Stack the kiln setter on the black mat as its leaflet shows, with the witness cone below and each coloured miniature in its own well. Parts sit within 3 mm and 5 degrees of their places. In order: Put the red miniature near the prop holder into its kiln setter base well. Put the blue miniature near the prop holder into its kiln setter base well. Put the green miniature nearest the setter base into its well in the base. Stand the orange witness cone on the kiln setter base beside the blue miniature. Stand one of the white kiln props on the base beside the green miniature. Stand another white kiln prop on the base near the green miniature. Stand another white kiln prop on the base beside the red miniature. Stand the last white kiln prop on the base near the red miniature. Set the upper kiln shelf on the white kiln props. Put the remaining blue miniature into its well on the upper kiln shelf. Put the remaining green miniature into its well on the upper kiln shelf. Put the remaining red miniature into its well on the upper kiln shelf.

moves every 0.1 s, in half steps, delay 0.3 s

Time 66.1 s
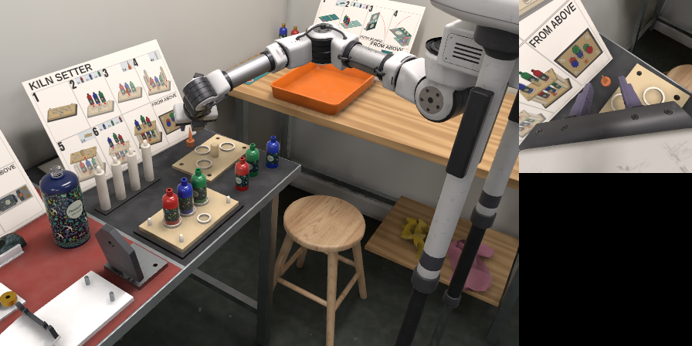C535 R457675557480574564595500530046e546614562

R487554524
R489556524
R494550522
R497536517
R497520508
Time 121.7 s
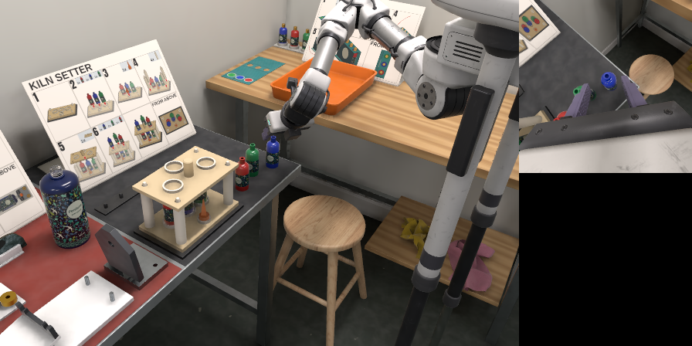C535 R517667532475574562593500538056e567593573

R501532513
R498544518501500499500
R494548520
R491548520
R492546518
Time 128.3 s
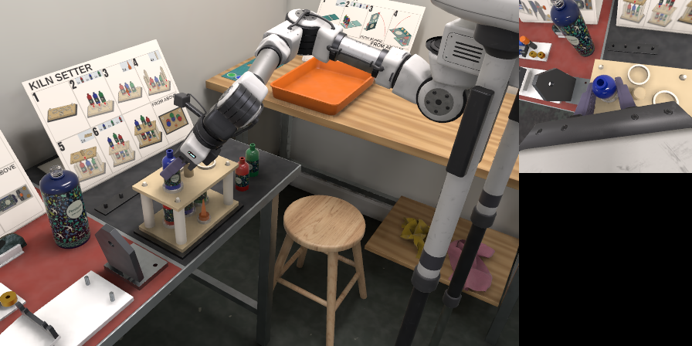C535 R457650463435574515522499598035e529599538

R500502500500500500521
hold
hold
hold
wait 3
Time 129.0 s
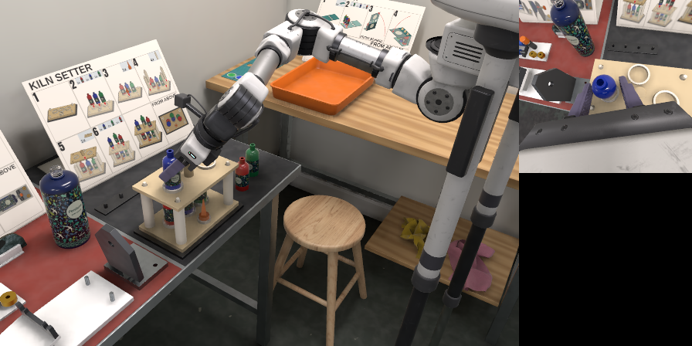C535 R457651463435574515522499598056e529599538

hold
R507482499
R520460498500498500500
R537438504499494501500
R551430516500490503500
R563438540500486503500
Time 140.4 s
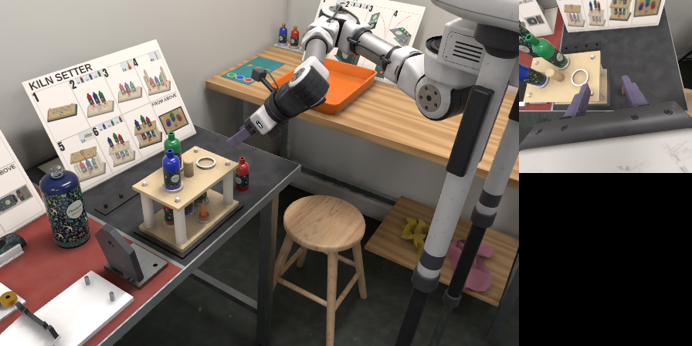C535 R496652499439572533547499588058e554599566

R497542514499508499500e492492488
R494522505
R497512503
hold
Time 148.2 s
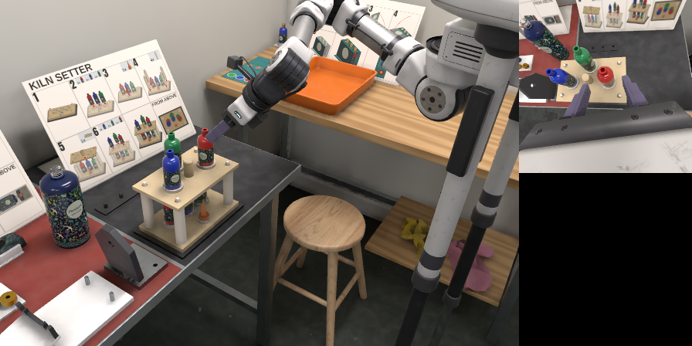C535 R484637482438574526538500592058e545585553

R537480484
R519490491
hold
R500500500
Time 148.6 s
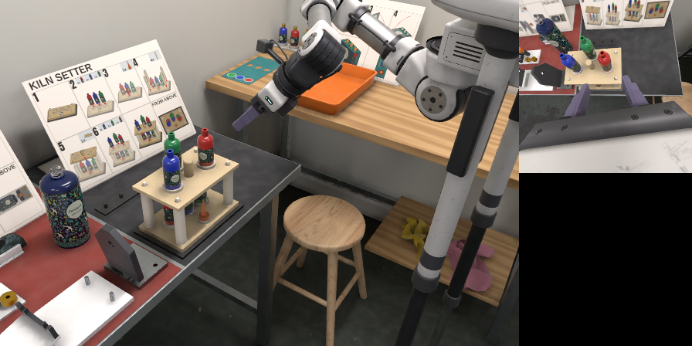C535 R498626476438574526538499592058e545581551

hold
hold
hold
hold
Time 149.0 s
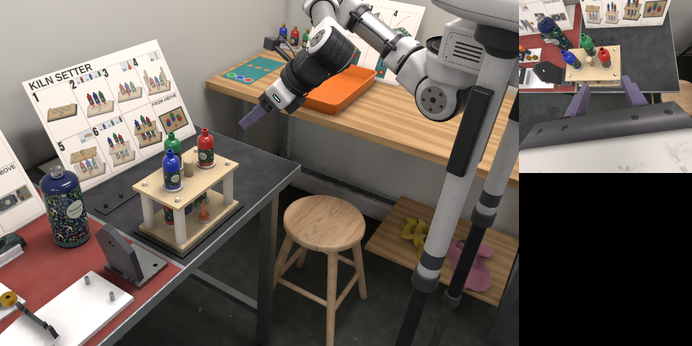C535 R500625475438574526539499592058e545580550

hold
hold
hold
hold
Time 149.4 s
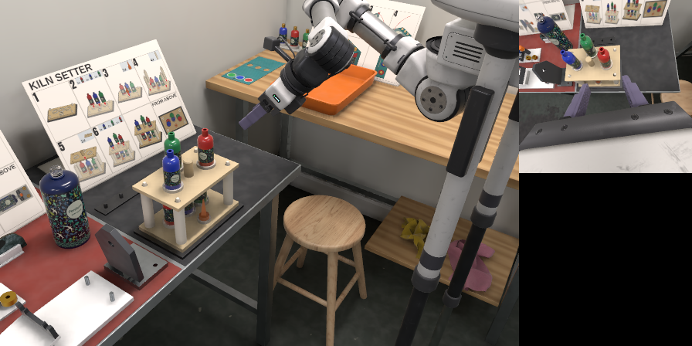C535 R500626475439574526539499592058e545580550

hold
hold
hold
hold
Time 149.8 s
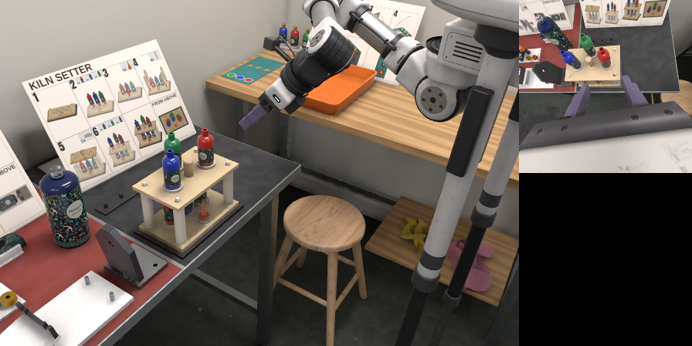C535 R500626475439574526539499592058e545580550

done
